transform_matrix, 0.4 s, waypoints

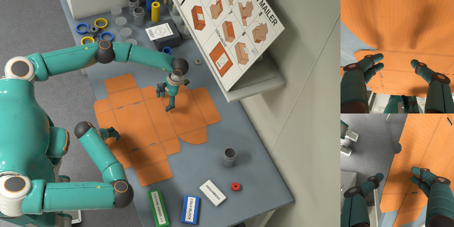R 331 77 18, 33 23 -92, 74 55 40, 59, tips 0 -39 145, 12 38 147, -12 38 147. L 581 241 44, -24 -2 -97, 23 -97 -3, 59, tips 0 39 146, 12 -38 146, -12 -38 146. Base. Camera 394 -814 1662, 11 52 -85, 99 -14 4
right matrix: -0.591 0.735 0.333 0.331 0.807 0.546 0.226 0.077 -0.016 0.402 -0.916 0.018; gripper: 0.059; thumb: 0.000 -0.039 0.145; index: 0.012 0.038 0.147; middle: -0.012 0.038 0.147
left matrix: 0.944 0.228 -0.240 0.581 0.229 -0.973 -0.024 0.241 -0.239 -0.032 -0.971 0.044; gripper: 0.059; thumb: 0.000 0.039 0.146; index: 0.012 -0.038 0.146; middle: -0.012 -0.038 0.146
base: 0.000 0.000 0.000

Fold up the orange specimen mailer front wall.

right matrix: -0.591 0.735 0.332 0.331 0.807 0.545 0.228 0.077 -0.013 0.403 -0.915 0.018; thumb: 0.000 -0.040 0.145
left matrix: 0.936 0.224 -0.272 0.583 0.227 -0.974 -0.019 0.233 -0.269 -0.044 -0.962 0.036; gripper: 0.060; thumb: 0.000 0.039 0.145; index: 0.012 -0.037 0.146; middle: -0.012 -0.037 0.146
